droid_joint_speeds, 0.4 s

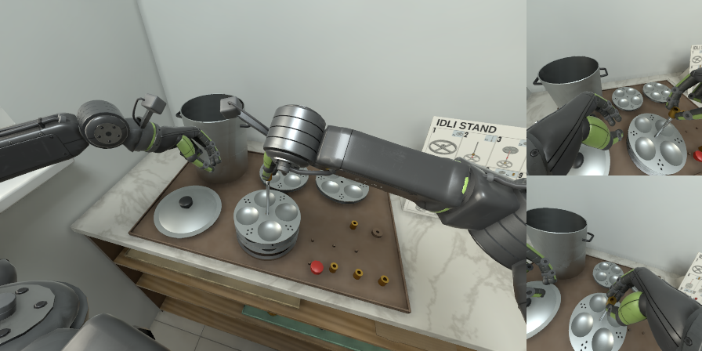R joints 89 -1 -77 98 -130 91 -77, 442 171 1108, 3 34 -94, 100 -4 1, 9, tips 15 35 124, 24 59 126, 6 59 126, -10 43 56, -22 42 51. L joints 57 97 -54 124 93 -41 53, 425 311 1098, 11 -58 -81, -98 -19 0, 12, tips 15 -33 124, 24 -60 125, 6 -61 125, -10 -40 66, -22 -39 59. Torso joints 464. Base. Camera 99 36 1439, 67 29 -68, 40 -92 0

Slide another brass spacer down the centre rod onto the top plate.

[0.02, 0.00, -0.06, 0.01, 0.01, -0.03, 0.06, 1.00, 0.000, 0.000, 0.000, 0.000, 0.000, 0.000, 0.000, 0.000, 0.000, 0.000, 0.000, 0.000, 0.000, 0.000, 0.000, -0.02, 0.00, -0.02, 0.00, -0.02, 0.03, 0.00, 0.87, 0.000, 0.000, 0.000, 0.000, 0.000, 0.000, 0.000, 0.000, 0.000, 0.000, 0.000, 0.000, 0.000, 0.000, 0.000, 0.010, 0.000, 0.000, 0.000]
